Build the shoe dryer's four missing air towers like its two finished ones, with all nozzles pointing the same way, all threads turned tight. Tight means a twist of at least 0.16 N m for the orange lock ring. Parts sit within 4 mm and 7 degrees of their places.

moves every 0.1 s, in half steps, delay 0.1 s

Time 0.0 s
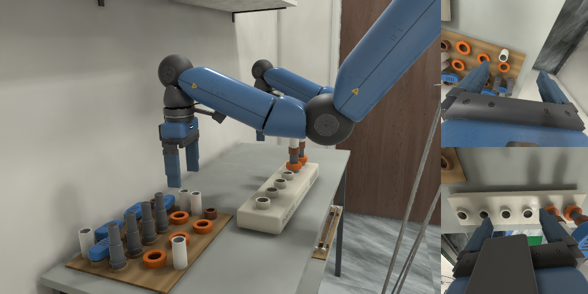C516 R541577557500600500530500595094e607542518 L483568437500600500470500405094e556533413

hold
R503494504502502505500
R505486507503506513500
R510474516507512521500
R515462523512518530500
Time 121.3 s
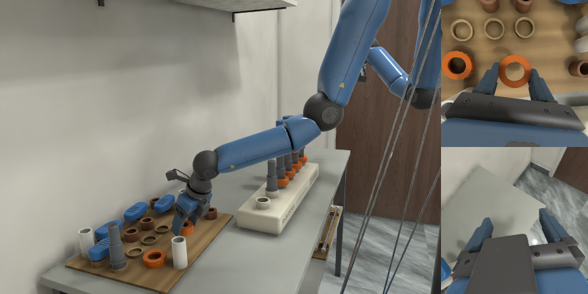C516 R638545651477571567594500533094e675544547 L474622478464589527561500579057e571540468

L569440550500510500500
L571442551501510498500
L572442553501510498500
L572444553499510497500
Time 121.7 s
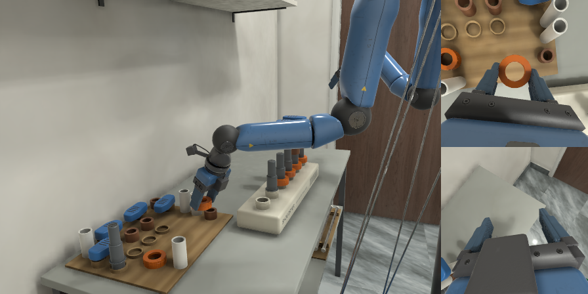C516 R639545651477571567594500533094e675544547 L490606490466589530567500575057e589543470

L573444550499510497500
L572442549501510498500
L574442548501512498500
L575444546501512498500
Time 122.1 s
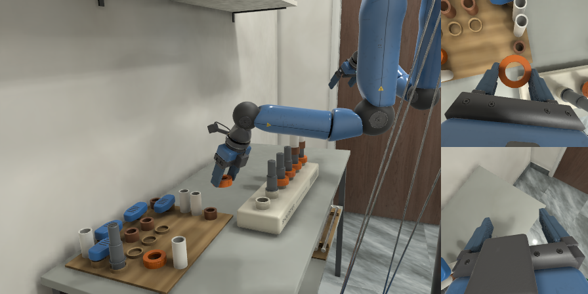C516 R639545651477571567594500533094e675544547 L506593500469590531571500570057e603544469

L577446547500510500500
L581452549500510500500
L583464548502512501500
L586478547504510500500
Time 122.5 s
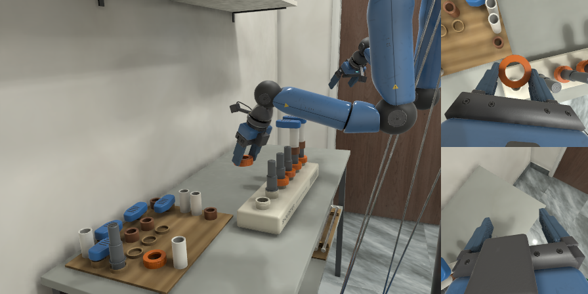C516 R639545651477571567594500533094e675544547 L523581510471590533577501564057e614542464

L581496545503508499500
L569512536503508499500
L549518527502506501500
L531518518
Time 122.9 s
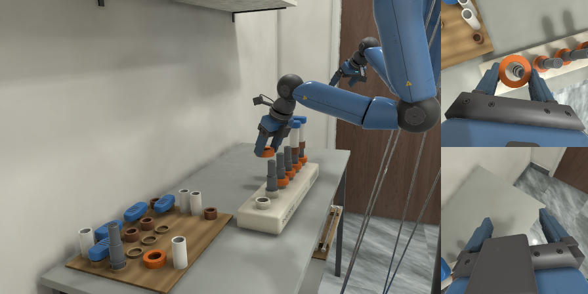C516 R639545651476571567594500533094e675544547 L540580520473589536581500559057e621540454

L514510507501502498500
hold
L500500500
hold
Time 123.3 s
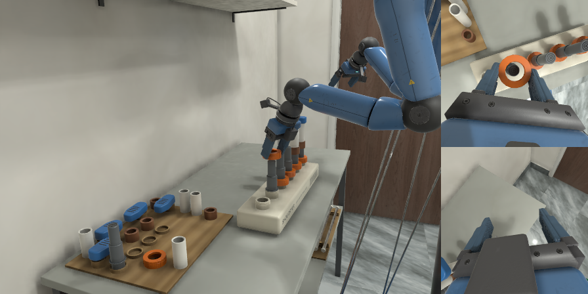C516 R639545651476571567594500533094e675544547 L544582522474589537582500558057e622539451

L500502500
L500510500
L500520500
L500530500
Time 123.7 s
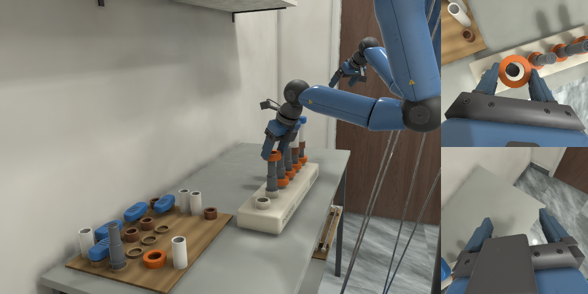C516 R639545651476571567594500533094e675544547 L544584522474589537582500558057e622539451

L500536500
L500548500
L500556500501500503500
L500550500
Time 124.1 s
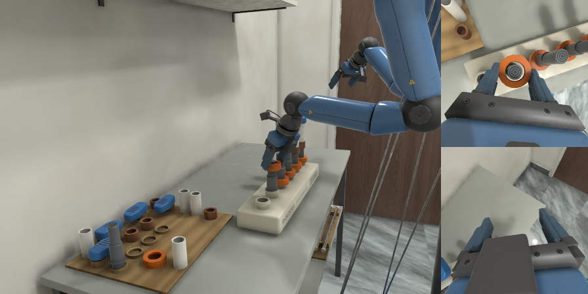C516 R639545651476571567594500533094e675544547 L544593522474589537582500558057e622539451

L501538498500500500500
L500532500
L500532500
L500538500
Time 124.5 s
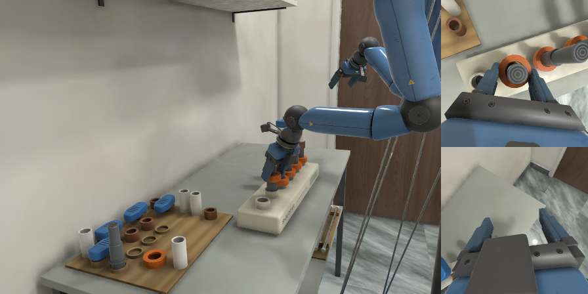C516 R639545651476571567594500533094e675544547 L544602522474589537582500558057e622539451

L501540498
L501532498
L500522500
L500510500
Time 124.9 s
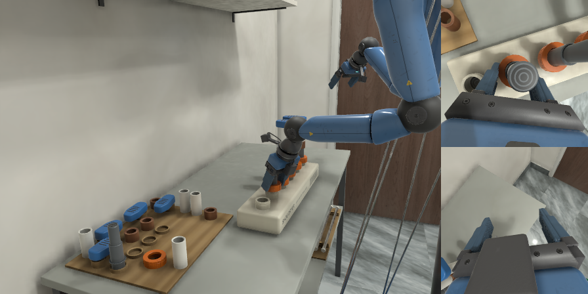C516 R639545651476571567594500533094e675544547 L544610522474589537582500558057e621539452

hold
hold
hold
L499504502500528500500
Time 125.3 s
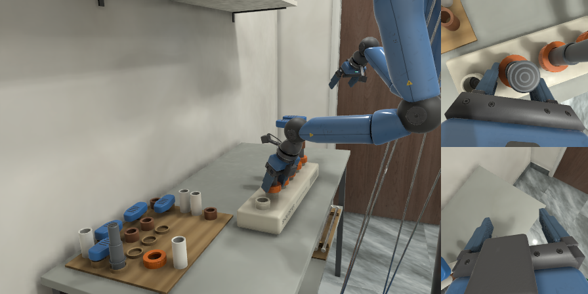C516 R639545651476571567594500533094e675544547 L544610522474589537582500558057e621539452

L499504502500558500500
L499504502500568500500
L499504502500578500500
L499504502500590500500
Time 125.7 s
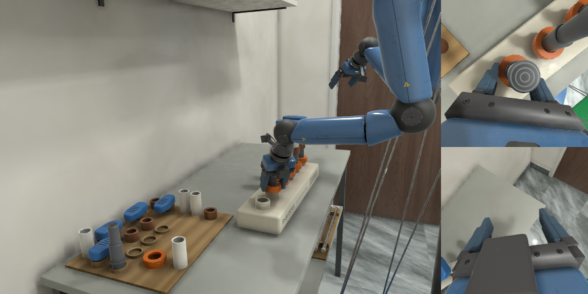C516 R639544651476571567594500533094e675544547 L544610522491589545598500520057e619541458

L499504502500600500500
L499504502500606500500
L499504502500608500500
L499504502500610500500
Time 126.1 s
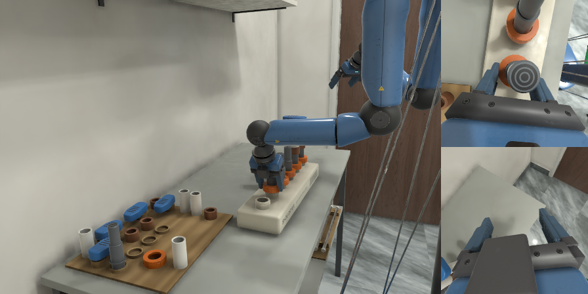C516 R639544651476571567594500533094e675544547 L544611522524589539585500447057e604544467

L499504502500610500500
L499504502500608500500
L499504502500608500500
L499504502500610500500
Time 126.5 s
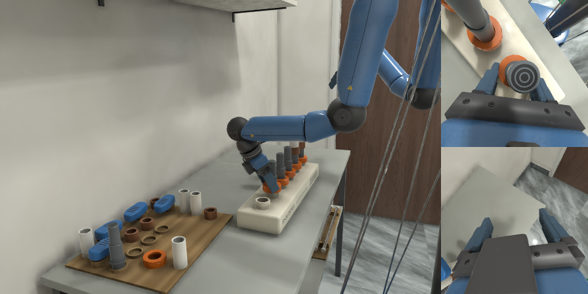C516 R639544651476571567594500533094e675544547 L544611522544589513529500404057e586543476

L499504502500608500500
L499504502500608500513
L499504502500580500500
L499502502500536500500
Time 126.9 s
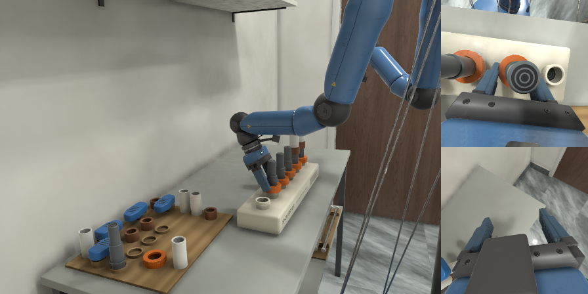C516 R639545651476571567594500533094e675544547 L544611522538589473443500418057e580541485

hold
hold
hold
hold
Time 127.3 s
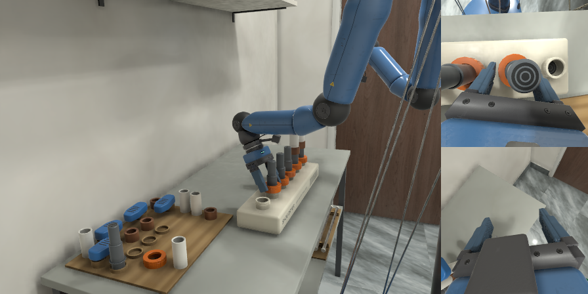C516 R639545651477571567594500533094e675544547 L543611522535589471436500423070e580541487

L500498500502472501500
L498498499502426501500
L499498497500398500500
L499498497500392500500
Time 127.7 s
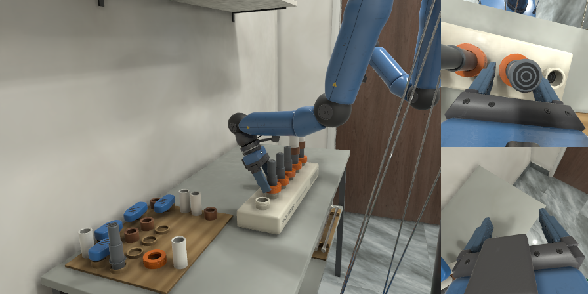C516 R639545651476571567594500533094e675544547 L543611522541589481458500409070e580541484

L499500497500390500500
L502500496500390500500
L504500497500390500500
L503500499500390500500
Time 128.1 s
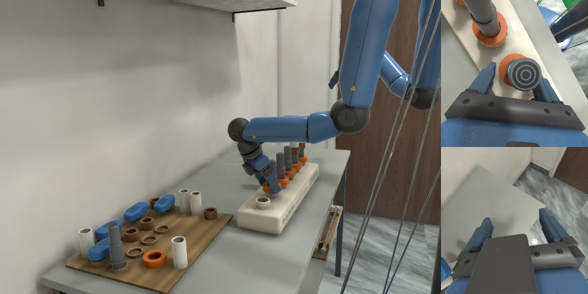C516 R638544651476571567594500533094e675544547 L543611522540589522549500413070e588543475

L503500499500392500500
L503500499500392500500
L503500499500394500500
L502500501500400500500
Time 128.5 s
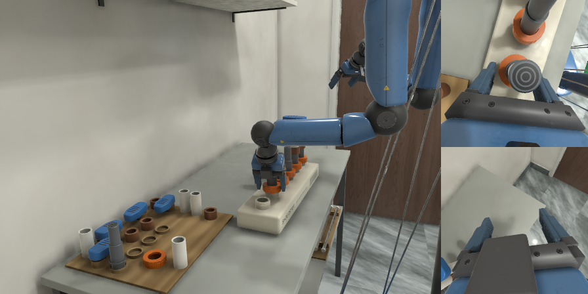C516 R639545651476571567594500533094e675544547 L544611521510589544597500477070e607543466

L502500501500408500500
L502500501500420500500
L502500501500430500500
L500500500500438500484
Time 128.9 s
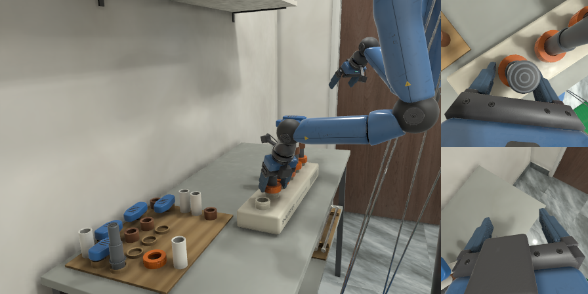C516 R639545651476571567594500533094e675544547 L544611522481589541591500542070e620540456

L500498500502462501500
L500498500502486501500
hold
hold
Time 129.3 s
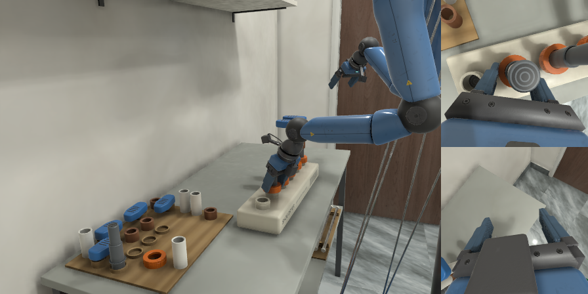C516 R639545651476571567594500533094e675544547 L544610522472589536579500562059e621539451

hold
L500502500500504500500
L500502500498528499500
L500502500498554499500
L498502499500566500500
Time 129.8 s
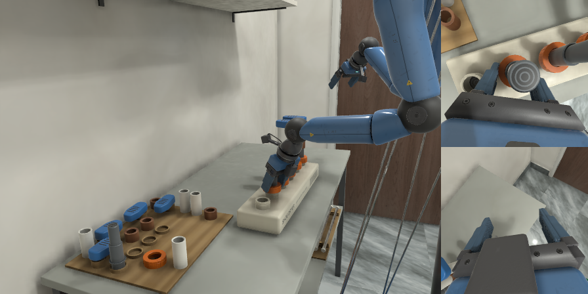C516 R639544651476571567594500533094e675544547 L544610522473589537581500559059e621539452

L498502499500576500500
L498502499498586499500
L498502499498596499500
L497502501500604500500
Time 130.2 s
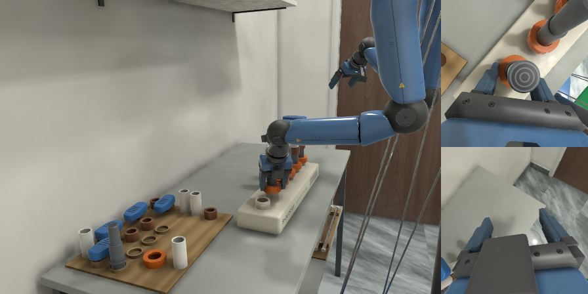C516 R639545651476571567594500533094e675544547 L544610522500589545600500500059e615542462

L497502501500608500500
L497502501500610500500
L497502501500612500500
L496502503500610500500
